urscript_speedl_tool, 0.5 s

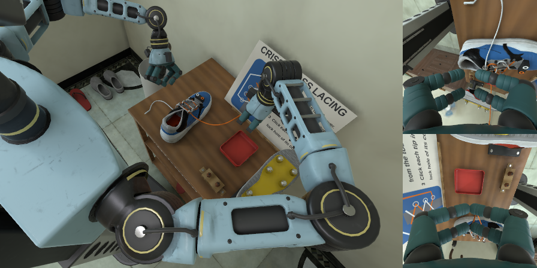R 213 583 330, 0 100 1, -69 1 -72, 0, tips 19 -7 108, 19 7 108, -19 8 109, -19 -8 109. L -76 637 488, 12 80 -59, 73 34 60, 14, tips 19 15 109, 19 -15 110, -19 -15 110, -19 15 110. Base. Camera 820, 8 90 43, 100 -9 0

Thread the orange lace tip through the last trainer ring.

speedl(in_tool([-0.124, -0.047, 0.183, 0.08, -0.15, 1.21]), a=5) # right
rq_move(255) # right
set_thumb([0.000, 0.000, 0.000]) # right
set_index([0.000, 0.000, 0.000]) # right
set_middle([0.000, 0.000, 0.000]) # right
set_ring([0.000, 0.000, 0.000]) # right
speedl(in_tool([0.070, -0.071, 0.037, 0.37, 0.20, 0.98]), a=5) # left
rq_move(223) # left
set_thumb([0.000, 0.000, 0.000]) # left
set_index([0.000, 0.000, 0.000]) # left
set_middle([0.000, 0.000, 0.000]) # left
set_ring([0.000, 0.000, 0.000]) # left
set_base([0.000, 0.000, 0.000])
